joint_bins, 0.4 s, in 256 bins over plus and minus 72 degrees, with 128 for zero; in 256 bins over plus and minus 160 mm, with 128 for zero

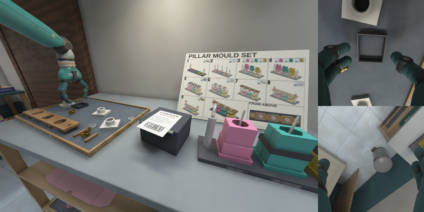R joints 98 99 -54 118 120 -107 -16, 331 -336 317, 0 0 -100, 42 91 0, 126, tips 0 -75 146, 12 74 147, -12 74 147. L joints 62 106 -87 68 -59 64 -14, 306 715 57, 0 1 -100, 96 28 0, 62, tips 0 40 146, 12 -39 147, -12 -39 147. Torso joints 472. Base. Head 40 22. Camera 179 60 221, 71 60 -37, 64 -76 0

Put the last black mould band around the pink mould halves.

128 128 128 128 128 128 128 255 128 128 128 128 128 128 128 128 128 126 126 127 128 129 124 128 126 128 128 128 128 128 128 128 128 128 128 128 128 128 128 128
